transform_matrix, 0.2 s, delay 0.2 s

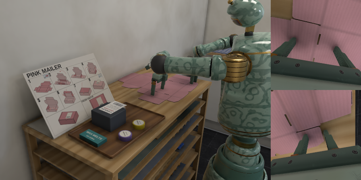R 406 -245 14, 5 5 -100, -8 -100 -6, 45. L 526 34 16, 10 0 -99, -1 -100 0, 110. Base. Camera -127 1254 606, 51 -76 -39, -83 -56 2
right matrix: 0.995 -0.079 0.053 0.406 -0.082 -0.995 0.052 -0.245 0.049 -0.056 -0.997 0.014; gripper: 0.045
left matrix: 0.995 -0.008 0.102 0.526 -0.008 -1.000 -0.001 0.034 0.102 0.000 -0.995 0.016; gripper: 0.110
base: 0.000 0.000 0.000

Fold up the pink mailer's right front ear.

right matrix: 0.996 -0.077 0.055 0.407 -0.081 -0.995 0.066 -0.238 0.049 -0.070 -0.996 0.016; gripper: 0.044
left matrix: 0.995 -0.008 0.097 0.525 -0.008 -1.000 0.002 0.034 0.097 -0.002 -0.995 0.008
